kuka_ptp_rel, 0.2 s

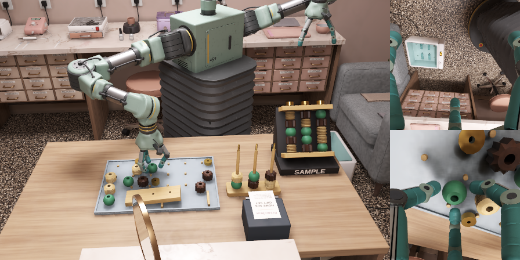R joints 110 97 -123 122 -128 96 -54, 287 -490 37, 0 0 -100, -64 -77 0, 45, tips 0 -31 146, 27 15 147, -26 15 146. L joints 120 58 -81 118 -115 145 -80, 351 285 340, 0 0 -100, 0 -100 0, 142, tips 0 82 147, 71 -41 147, -71 -41 147. Torso joints 324. Base. Camera 1208 -1007 859, -66 52 -54, 62 78 -2

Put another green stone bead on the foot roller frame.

R: PTP_REL {A1 -0.21, A2 -0.07, A3 -0.17, A4 -0.03, A5 0.03, A6 -0.47, A7 0.27}
R: GRIP(45.4)
